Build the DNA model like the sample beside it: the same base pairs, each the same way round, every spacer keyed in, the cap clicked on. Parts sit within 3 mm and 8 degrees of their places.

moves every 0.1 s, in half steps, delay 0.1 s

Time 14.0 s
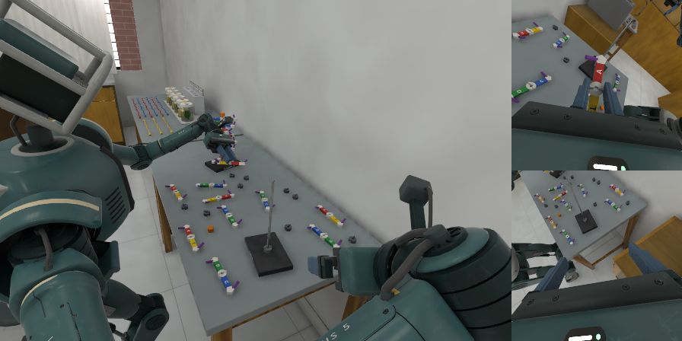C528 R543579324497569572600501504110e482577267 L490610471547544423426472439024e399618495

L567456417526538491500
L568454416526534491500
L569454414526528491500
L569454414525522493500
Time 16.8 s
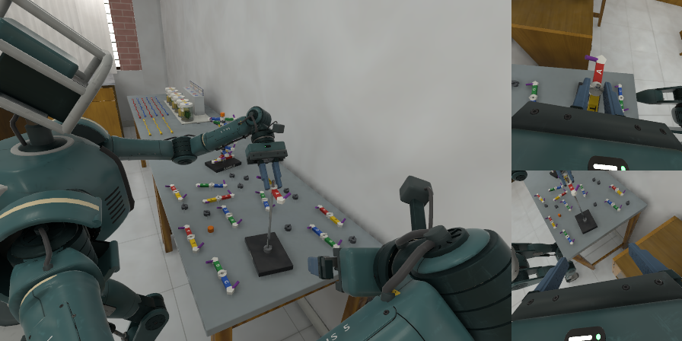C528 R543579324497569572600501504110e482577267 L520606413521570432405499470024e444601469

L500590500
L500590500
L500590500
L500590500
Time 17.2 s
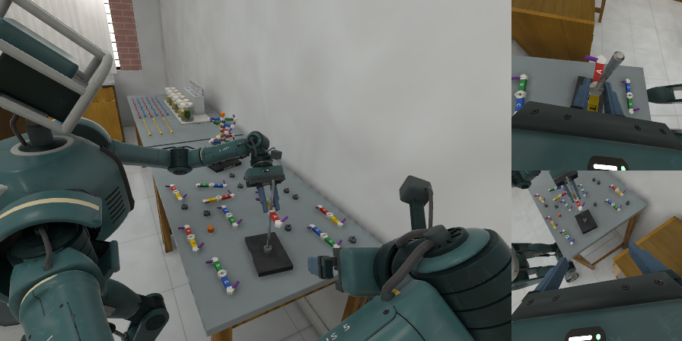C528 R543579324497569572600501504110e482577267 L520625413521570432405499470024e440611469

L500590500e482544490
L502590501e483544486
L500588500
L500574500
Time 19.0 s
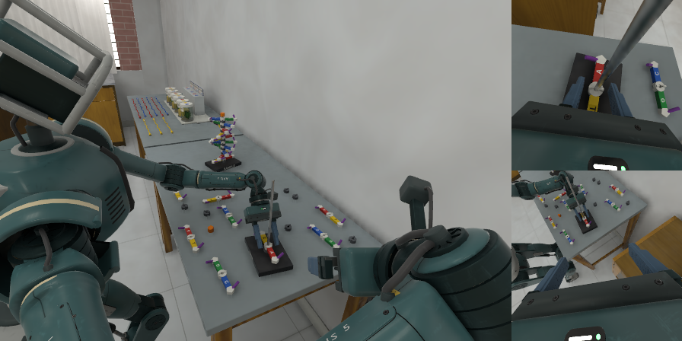C528 R543579324497569572600501504110e482577267 L520655414521570432405499470044e435623465

L515466559500488500500
L533470576500474500500
L545482575500460500500
L548494565500452500500
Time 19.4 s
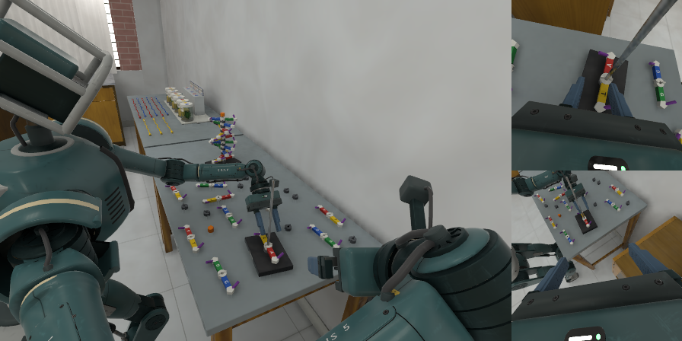C528 R543579324497569572600501504110e482577267 L524648427530570435410499457044e433619471

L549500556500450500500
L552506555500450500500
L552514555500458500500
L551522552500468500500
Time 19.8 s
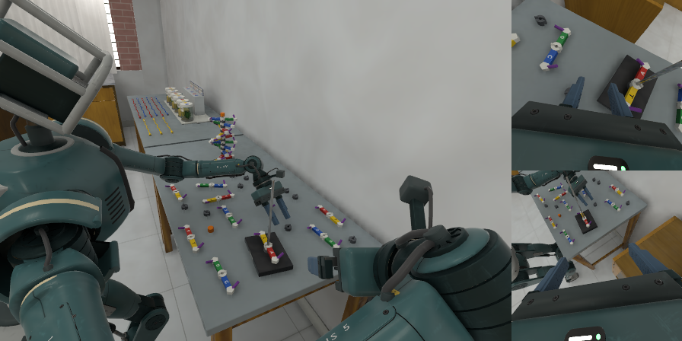C528 R543579324497569572600501504110e482577267 L535649440551570450431499428044e433619472

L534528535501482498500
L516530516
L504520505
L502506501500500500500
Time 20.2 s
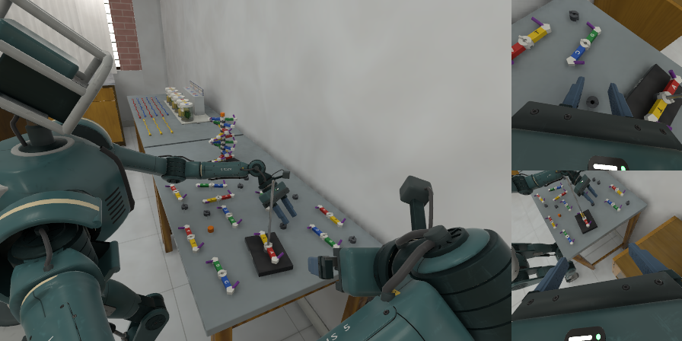C528 R543579324497569572600501504110e482577267 L541655447557570457439500420044e435619469

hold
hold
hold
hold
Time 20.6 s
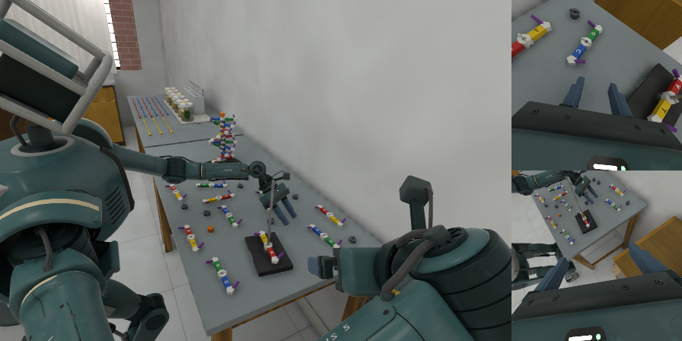C528 R543579324497569572600501504110e482577267 L541655447557570457440500420044e435618469

L482496509
L462490520500498500500e464520528
L440484534500492500500
L428482541500490500500
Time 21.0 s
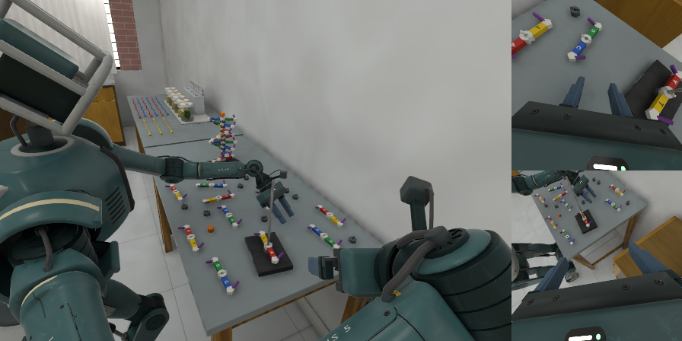C528 R543579324497569572600501504110e482577267 L536653449558570458441500419044e427622475

L428492541499492502500
L440502534499496502500
L462514520
L482520509
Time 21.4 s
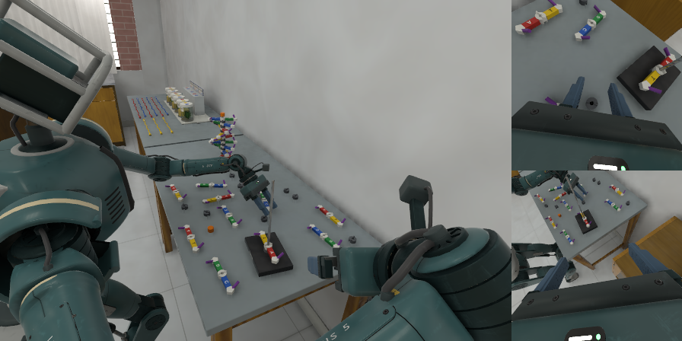C528 R543579324497569572600501504110e482577267 L522652457559570461445500416044e414625483

L496516502
hold
hold
L500500500
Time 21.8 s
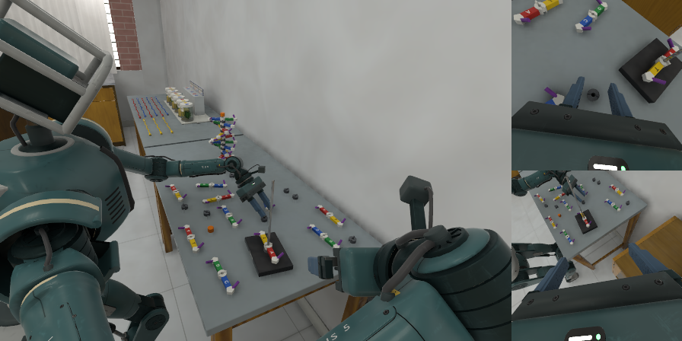C528 R543579324497569572600501504110e482577267 L520655458559570460445499417044e414626483

hold
L496508502500506500500
L492516504500510500500
L492524504500510500500
L495528504500510500500
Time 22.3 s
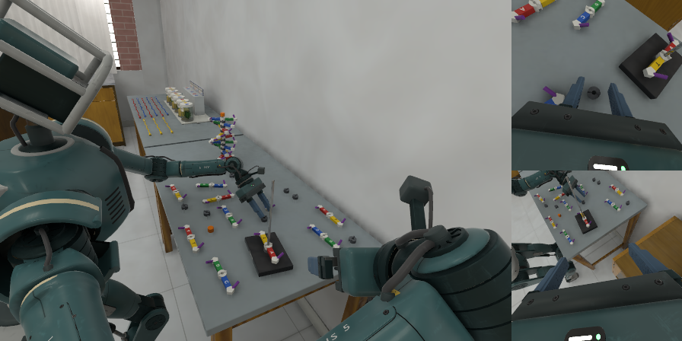C528 R543579324497569572600501504110e482577267 L519658458557570457440499420044e413626483

L497528501
L498524499500502500470
L500514500
hold
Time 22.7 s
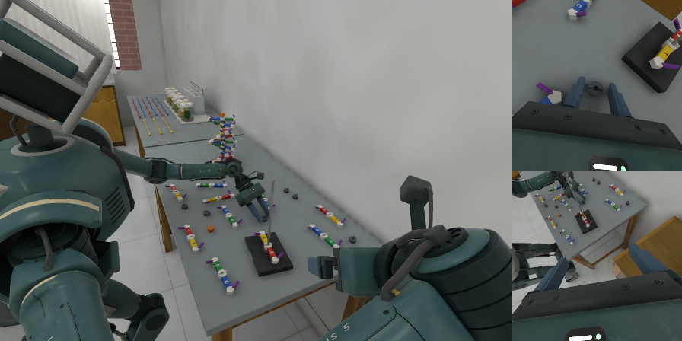C528 R543579324497569572600501504110e482577267 L519662458556570455438499422038e413627482

hold
hold
hold
L498496499
L499480497
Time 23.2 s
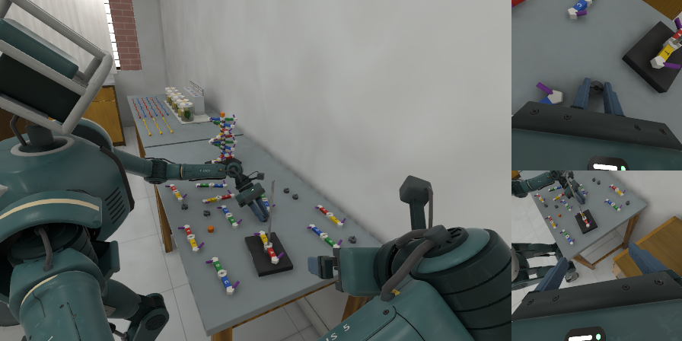C528 R543579324497569572600501504110e482577267 L519662459556570455438499422024e413627482

L499458494
L496428481
L492406465
L491394453
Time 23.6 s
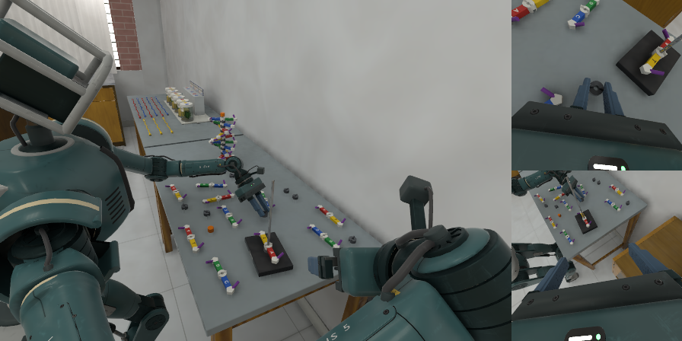C528 R543579324497569572600501504110e482577267 L519654457556570455438499421024e414625484

L489390446500500500500
L488388440500498500500e528470502
L487390438e534468497
L487390435e541462494
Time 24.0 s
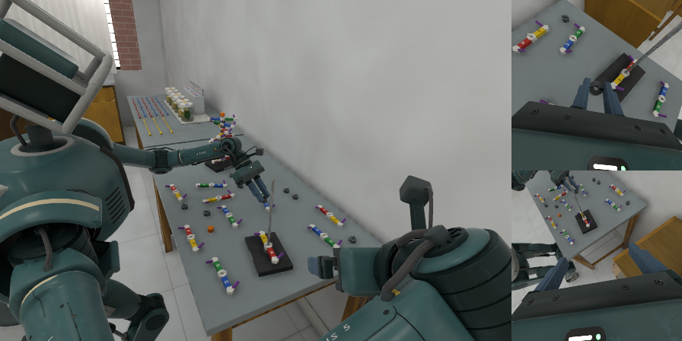C528 R543579324497569572600501504110e482577267 L517630446556570457439500421024e418618486

L485390437500498500500e547454491
L487394438
L489398439
L489410446
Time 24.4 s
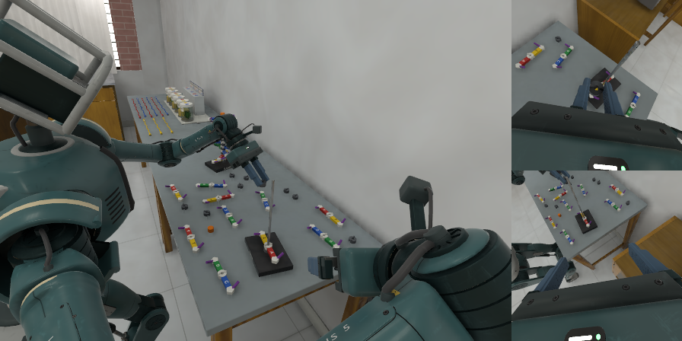C528 R543579324497569572600501504110e482577267 L514603430557570458440500420024e430605483

L489426456
L494448469
L496466481
L498484492
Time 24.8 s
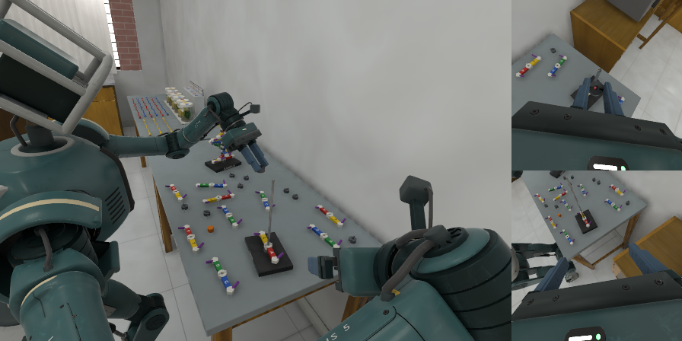C528 R543579324497569572600501504110e482577267 L512589422557570458440500420024e436597481

hold
hold
L519500486
L535502473500502500500
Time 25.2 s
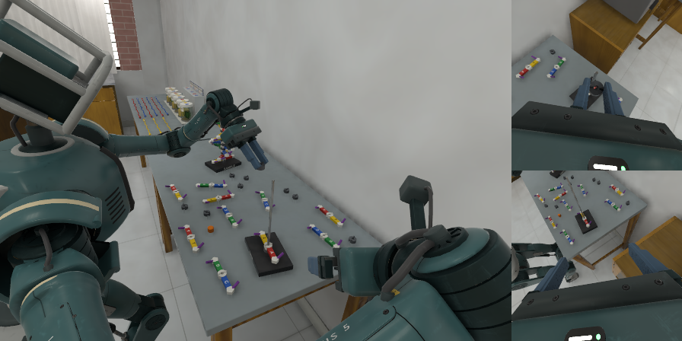C528 R543579324497569572600501504110e482577267 L512587421557570457440500420024e437597479

L543510469
L538518473500502500500
L524522483
L507522493
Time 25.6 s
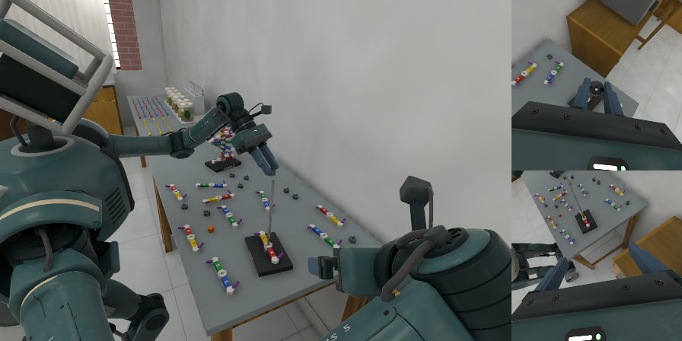C528 R543579324497569572600501504110e482577267 L521590415556570456439500421024e442596474

L500524500
L499528502
L500548500
L500570500
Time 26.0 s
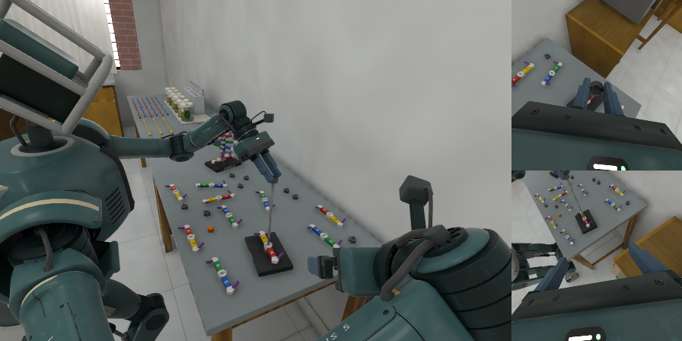C528 R543579324497569572600501504110e482577267 L521596414556570456439500421024e440601475

L500584500e478554500
L500588500e475558497
L500592500
L500592500
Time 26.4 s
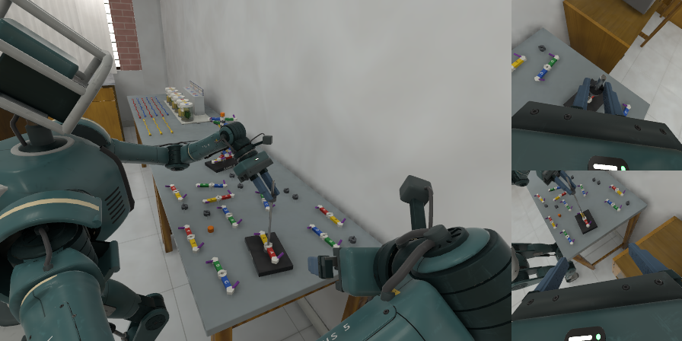C528 R543579324497569572600501504110e482577267 L521614414556570456439500421024e434613475

L500592500
L500592500
L500590500
L500590500
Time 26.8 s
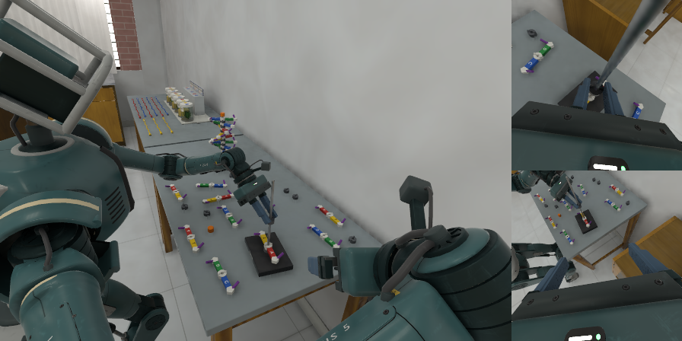C528 R543579324497569572600501504110e482577267 L521632414556570456439500421024e430620474

L500578500
L500562500
L500542500
L500524500
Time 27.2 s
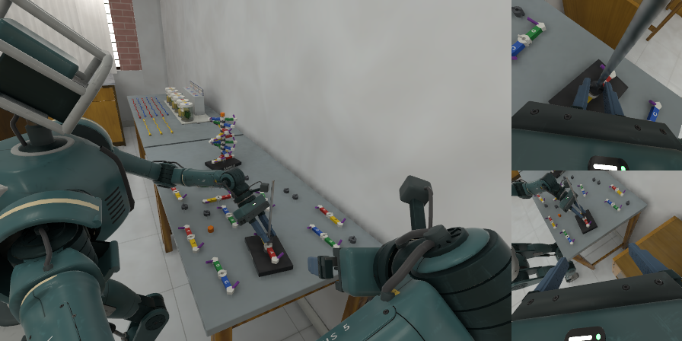C528 R543579324497569572600501504110e482577267 L521650414556570456439500421024e425627472

L500510500
L500502500
hold
hold
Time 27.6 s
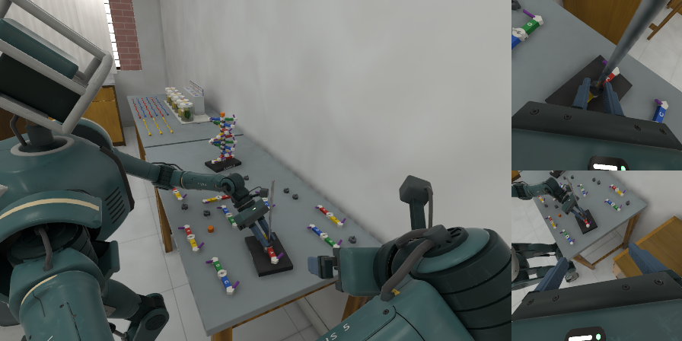C528 R543579324497569572600501504110e482577267 L521652414556570456439500421024e425628472

L500500500500500500520
hold
hold
hold
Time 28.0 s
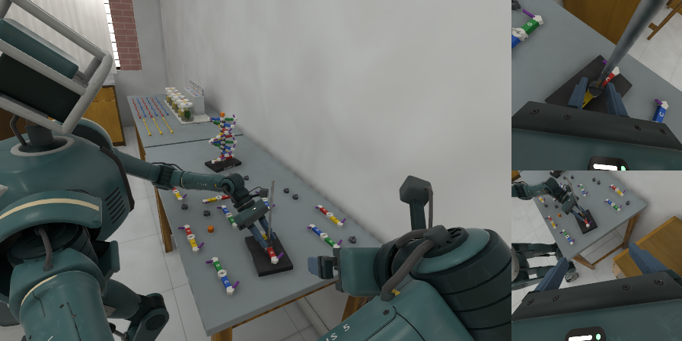C528 R543579324497569572600501504110e482577267 L521652414556570456439500421043e425628472

L496494502
L486482513
L475468529
L462452549500498500500
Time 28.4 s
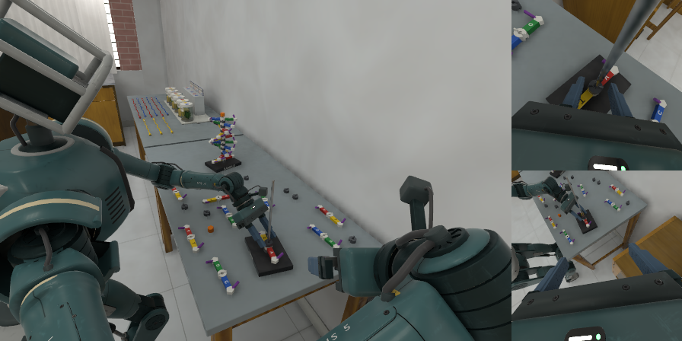C528 R543579324497569572600501504110e482577267 L519650415556570456439500421044e424627474

L451440568499496502500
L445434584500494500500
L442432591500492500500
L443434594499492502500
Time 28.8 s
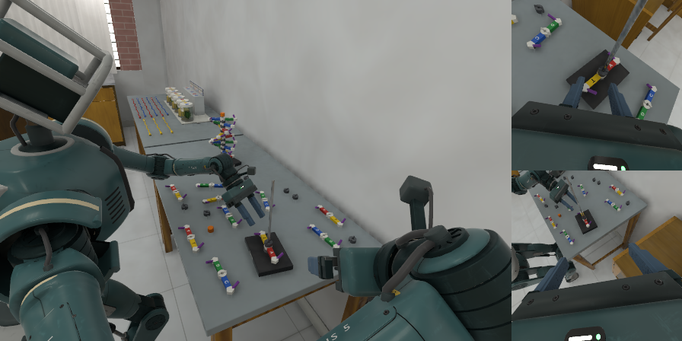C528 R543579324497569572600501504110e482577267 L508636432558570459442500419044e411621488

L443434597499490502500
L445436598500488500500
L445436598500486500500
L446436599502484501500
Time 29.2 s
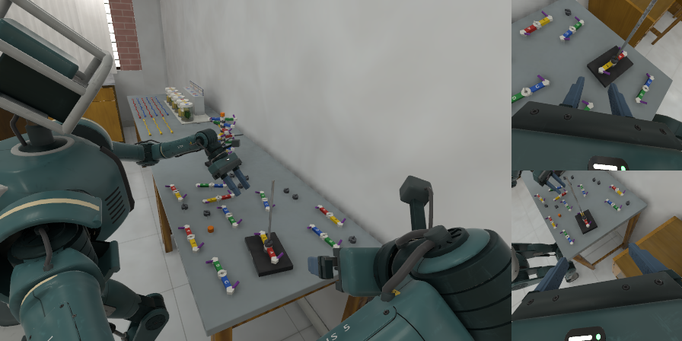C528 R543579324497569572600501504110e482577267 L495622452561570464449500414044e395612498

L448438597502484501500
L446436599500482500500
L444436600500482500500
L446438596499484502500
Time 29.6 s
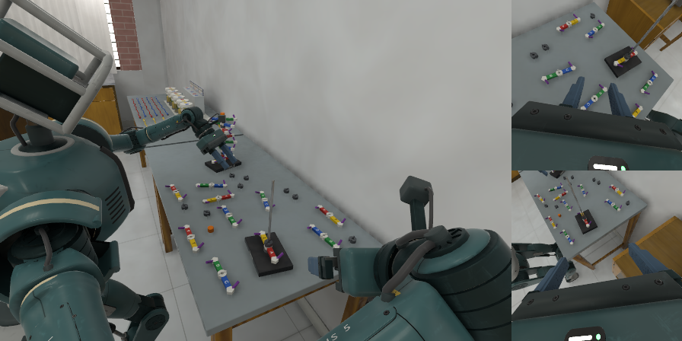C528 R543579324497569572600501504110e482577267 L483608474566570472461500408044e380602503

L446436599500484500500
L446436599500486500500
L446438596500488500500
L446438596500490500500
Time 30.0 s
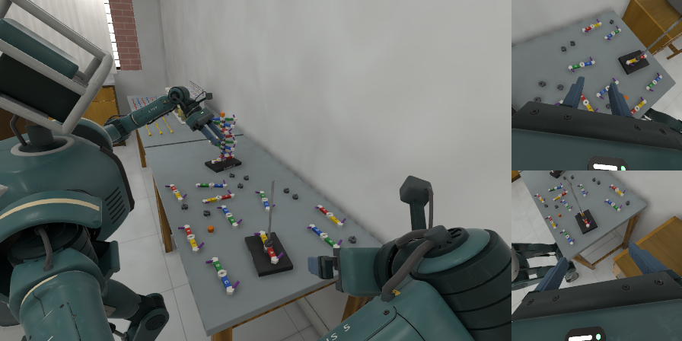C528 R543579324497569572600501504110e482577267 L471594495568570479471500404044e368593504

L449442591500492500500
L456448579500494500500
L465460561
L478472543502496501500
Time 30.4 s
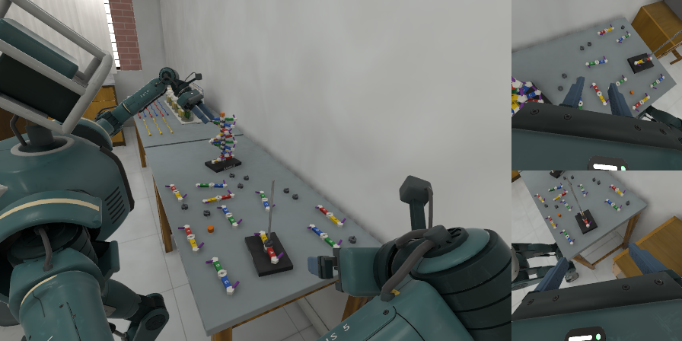C528 R543579324497569572600501504110e482577267 L461583512569570482476499403044e365589504

L486484527
L494494513
hold
hold
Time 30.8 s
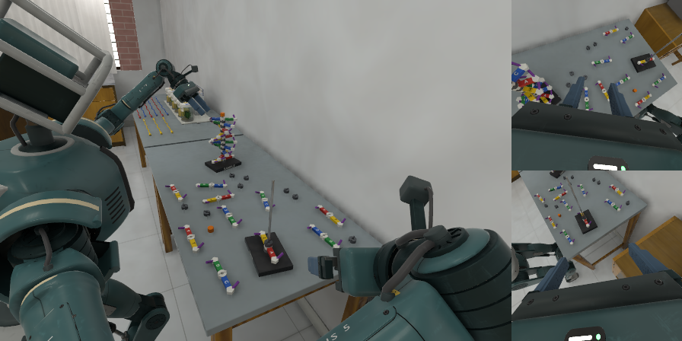C528 R543579324497569572600501504110e482577267 L457579518569570484478500403044e366588505

B499501502
B496503513
B491507531
B486511548
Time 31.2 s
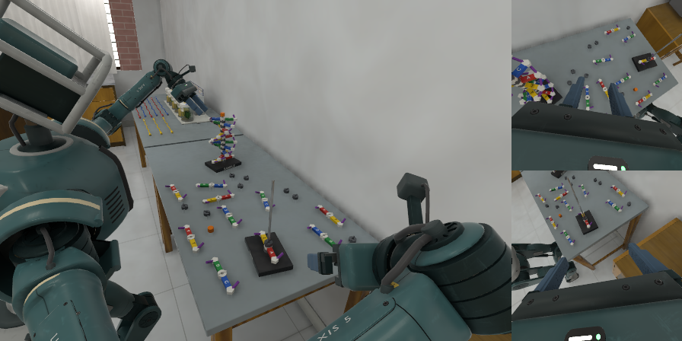C528 R543579330493569572600501508110e484577271 L449579521570571487482500402044e358588504

B483513558
B483514560
B485512555
B488510543
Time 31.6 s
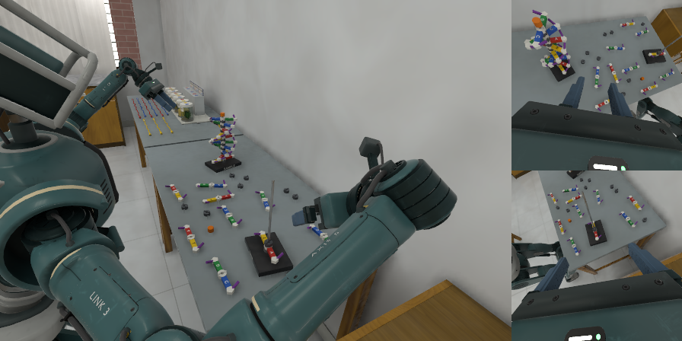C528 R539579355482569570597501523110e490577285 L417579529571570498497500400044e334588499

B493506525
B500502512
B509499516
B519499532
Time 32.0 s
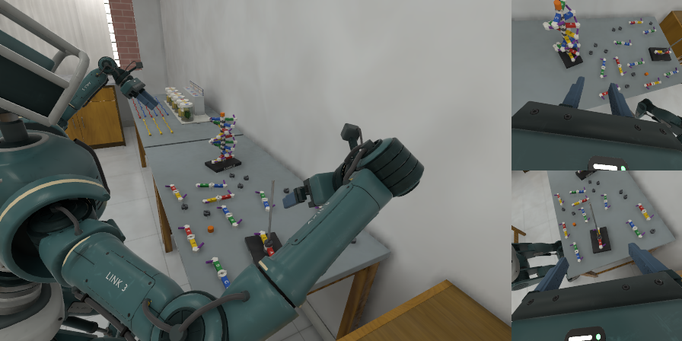C528 R537579367478569568595501530110e493577295 L403579531571570503505500400044e318588494

B527500549
L499502504 B533501559
B533502560
B529501552
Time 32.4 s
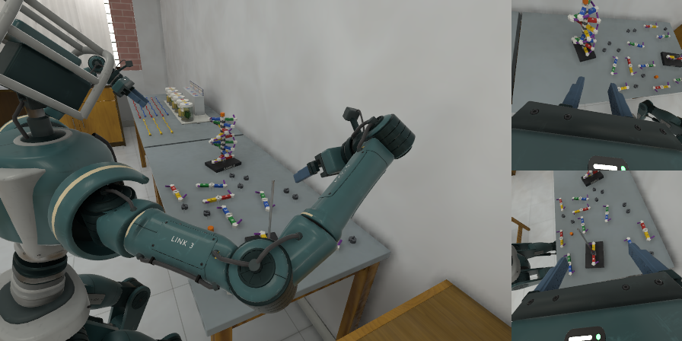C528 R545579399467569564590501544110e510577318 L388579541570570514519500402044e311588492

B522501540
B512500523
hold
hold
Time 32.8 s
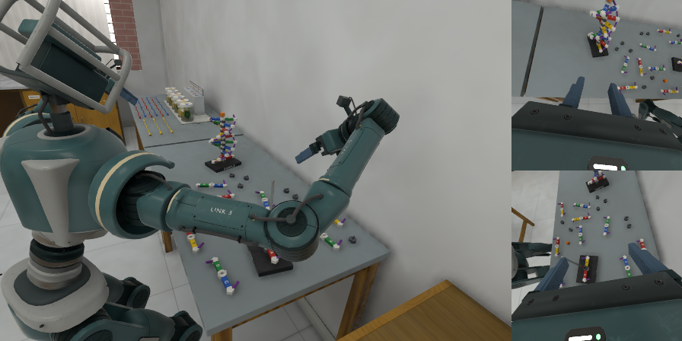C528 R547579421461570560584501553110e523577341 L376579547568570521529500404044e304588489

hold
hold
hold
hold
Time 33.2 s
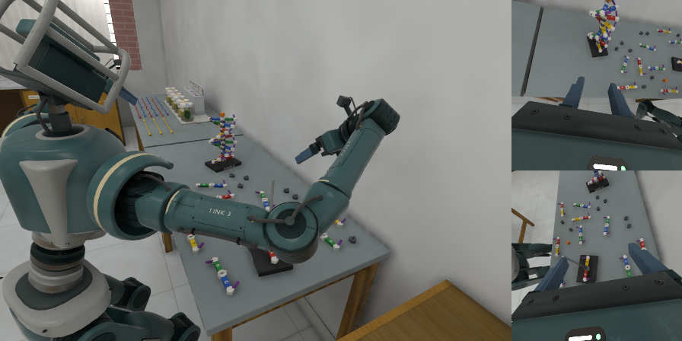C528 R547579420461569561585501553110e523577341 L377579546568571520529500404044e304588489

R505508506500502500460
R511520515500504500460
R525544534500508500460
R539566553500514500460
R548582567500522500460
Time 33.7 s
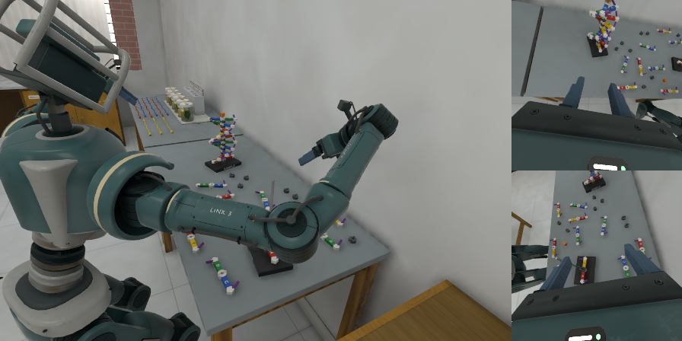C528 R550584424463569562586501550092e523578342 L376579546568570521529500404044e304588489

R553590571500528500461
R553592571500536500500
R553592571498540499500
R555592572500542500500
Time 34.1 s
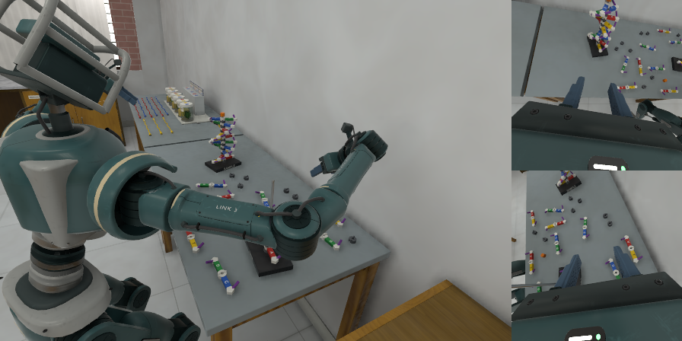C528 R562605440479570568596501529052e525583349 L377579546568570520529500404044e304588489

R556592570500544500500
R554592569500542500500
R551590567501536498500
R548590565501528498500e505524567
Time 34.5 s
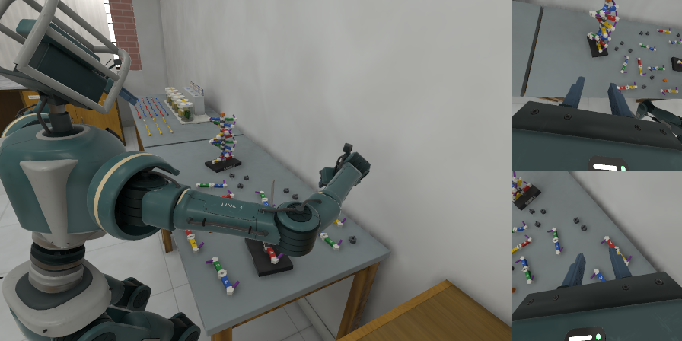C528 R573625456500570571600501499044e527589360 L377579546568570521529500404044e304588489

R544586559498522499500
R536574549498516499500
R527564535500512500500
R518548520
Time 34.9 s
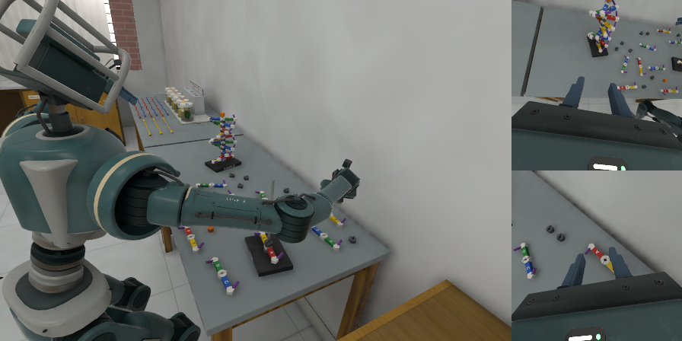C528 R582643467510571570599500485044e526595375 L377579546568571521529500404044e304588489

R509532508
R503516502
hold
hold
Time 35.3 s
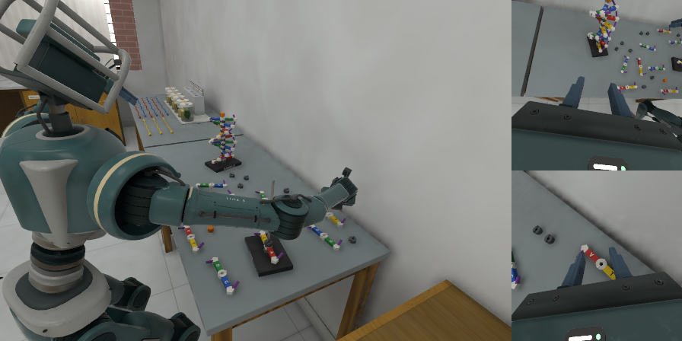C528 R583649469512570570599501483044e525597378 L377579546568570521529500404044e304588489

hold
R500518500
R499538502
R497550501499500497500
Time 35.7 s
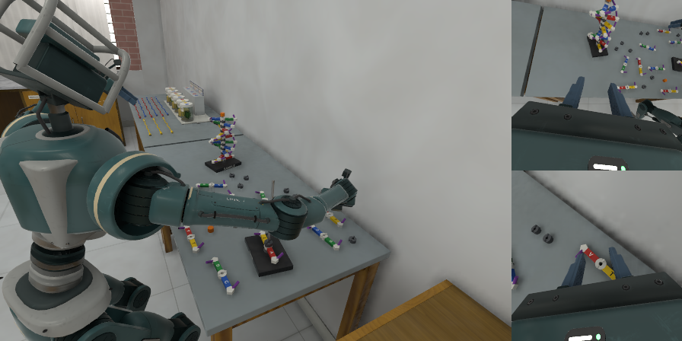C528 R583653469512570570599500483044e525599379 L377579546568570520529500404044e304588489

R499548502
R500542500
R500530500500498500471
R500516500
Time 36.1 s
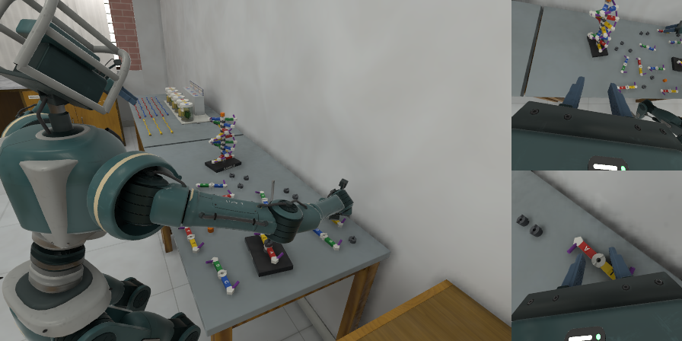C528 R583661469512570570599499483044e524602381 L377579546568570520529500404044e304588489

hold
hold
hold
hold
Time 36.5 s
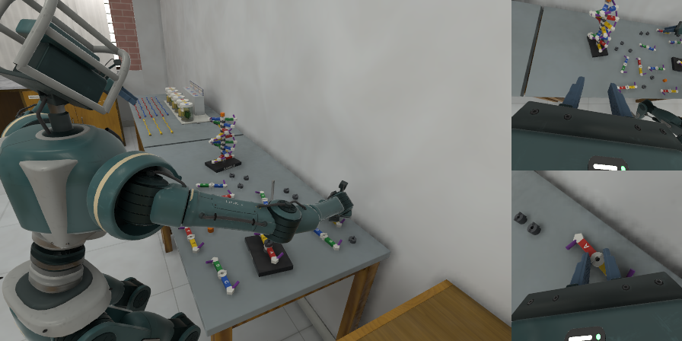C528 R583662469512570570599499484024e523603382 L377579546568570520529500404044e304588489

R498498499
R496480499
R489456498
R469430488500496500500
R445416481500488500500
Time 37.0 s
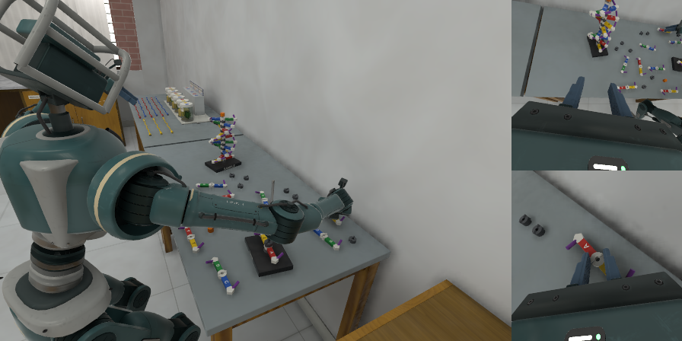C528 R581656469512570570599499484024e525599375 L377579546568571520529500404044e304588489

R425412475499480502500
R411410470501474503500
R402412469502468501500
R399412470500462500500
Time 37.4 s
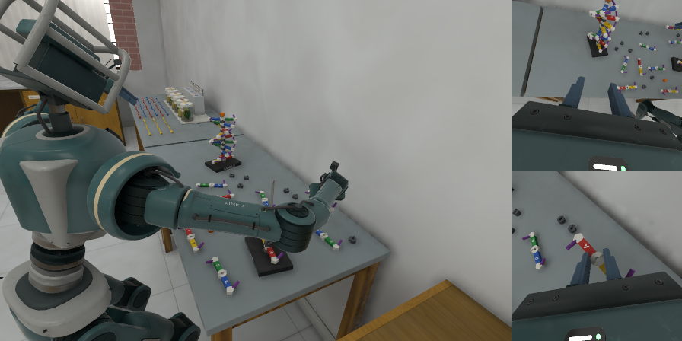C528 R564637463501570571600500499024e527590358 L377579546568570520529500404044e304588489

R398414469499454502500
R396414467501450503500
R397414466502448501500
R397414466500446500500
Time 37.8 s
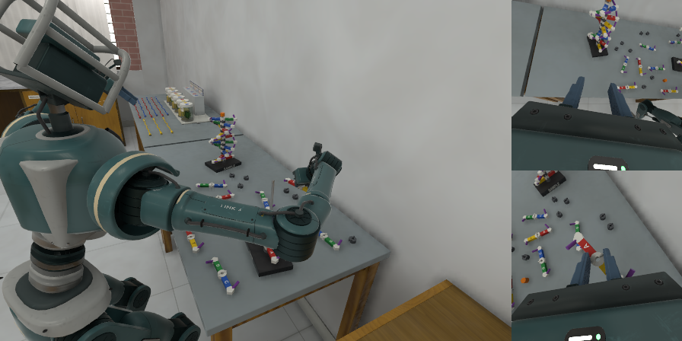C528 R543619456478570567595500531024e525585350 L377579546568570520529500404044e304588489

R398414469500450500500
R398414469499456502500e502478497
R399414467501462503500
R402418466502468501500
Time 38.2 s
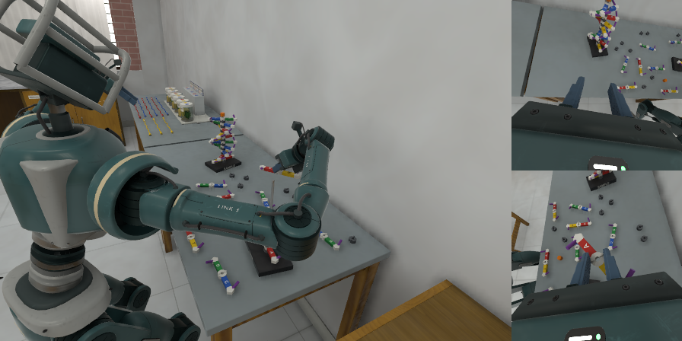C528 R524603449458571557581500558024e525582349 L377579546568571520529500404044e304588489

R416430471500476500500
R431440477499484502500
R451456486501490503500
R470474491502494501500
